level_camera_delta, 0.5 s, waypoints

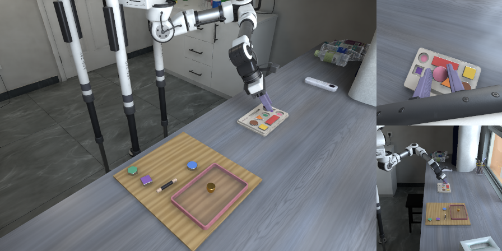R 301 507 822, 56 82 -12, -21 1 -98, 31. Base. Camera 1362, 0 59 81, 100 0 0

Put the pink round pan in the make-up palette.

R558530532500483499494 B500500500
